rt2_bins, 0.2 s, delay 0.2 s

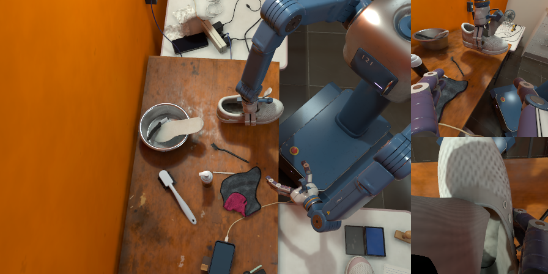R 446 -251 96, -14 -2 -99, 66 74 -11, 82, tips 0 -51 145, 12 50 147, -12 46 146. L 541 33 167, -23 -85 -47, -97 26 0, 125, tips 0 71 146, 12 -71 147, -12 -70 147. Camera 992 173 1576, -21 -29 -93, -76 65 -3

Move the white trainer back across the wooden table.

0 126 117 130 128 131 158 118 128 128 128 128 128 128 128 128 128 128 128 128 128 128 128 4 128 128 128 128 128 128 128 128 128
